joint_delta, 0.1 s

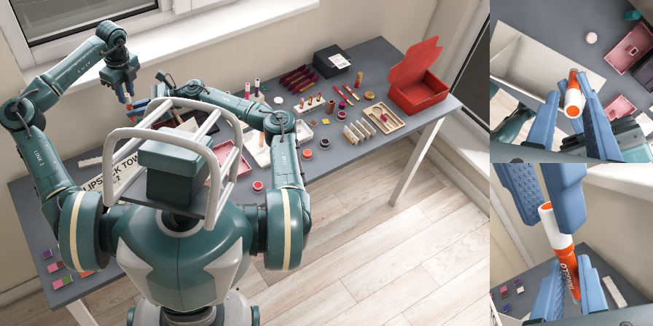R joints 87 4 -98 59 -15 40 -83, 523 202 336, -10 95 -29, 99 11 0, 15. L joints 109 35 -91 77 -76 103 -79, 522 205 401, -2 -1 -100, 84 -54 -1, 26. Torso joints 482. Base. Camera -455 -101 1366, 60 -3 -80, -1 -100 2

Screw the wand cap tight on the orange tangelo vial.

R500500500500500500500485 L506501490500508494753500 B500500500
